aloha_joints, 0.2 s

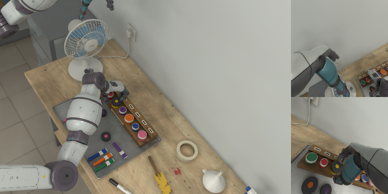R joints 60 18 -52 80 19 -81 53, 834 -48 100, 1 -1 -100, 99 -17 1, 58, tips 21 19 153, 34 97 155, 9 97 155. L joints 91 15 -35 79 37 -110 32, 817 92 580, -1 0 -100, -100 0 1, 119, tips 21 14 152, 30 -130 154, 6 -130 154. Torso joints 562. Base. Camera 283 -814 1371, 44 43 -79, 79 -60 12
[1.585, 0.267, -0.611, 1.376, 0.642, -1.916, 0.552, 1.00, 0.021, 0.014, 0.152, 0.030, -0.130, 0.154, 0.006, -0.130, 0.154, 1.047, 0.317, -0.902, 1.405, 0.327, -1.413, 0.927, 0.49, 0.021, 0.019, 0.153, 0.034, 0.097, 0.155, 0.009, 0.097, 0.155, 0.562, 0.000, 0.000, 0.000]

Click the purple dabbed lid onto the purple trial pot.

[1.586, 0.267, -0.611, 1.377, 0.642, -1.917, 0.552, 1.00, 0.021, 0.013, 0.152, 0.030, -0.130, 0.154, 0.006, -0.130, 0.154, 1.033, 0.294, -0.903, 1.437, 0.252, -1.547, 1.090, 0.49, 0.021, 0.019, 0.153, 0.034, 0.097, 0.155, 0.009, 0.097, 0.155, 0.561, 0.000, 0.000, 0.000]
